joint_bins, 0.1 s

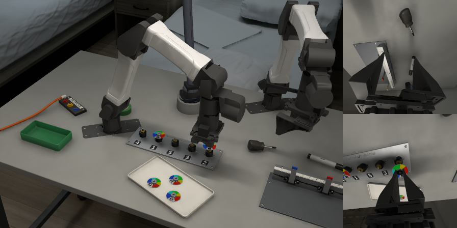R joints 43 19 95 66 91 82, 287 -32 64, 1 -1 -100, 62 78 0, 15. L joints 17 15 83 81 89 50, 351 172 139, 1 -1 -100, -54 84 -2, 75. Camera 1203 -438 861, -78 24 -57, 27 96 3

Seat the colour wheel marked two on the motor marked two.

128 128 128 128 128 128 16 128 128 128 128 128 128 255
